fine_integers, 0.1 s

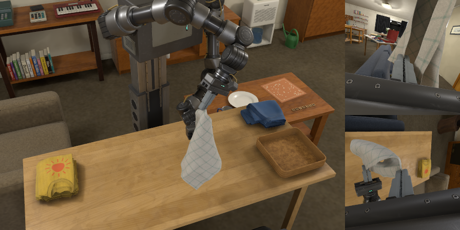R 561 -144 1251, -3 -57 -82, -5 -82 57, 2. L 548 -99 1032, 94 -29 17, -29 -96 0, 2. Base. Camera 1330 -777 2037, -64 42 -64, 54 84 0
56123,-14383,125073,25288,-704,-185,152,54801,-9869,103150,18655,-2780,22209,180,0,0,0

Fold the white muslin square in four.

56095,-14352,125109,25290,-712,-180,0,54837,-9707,103164,18649,-2780,22217,0,-6,0,3
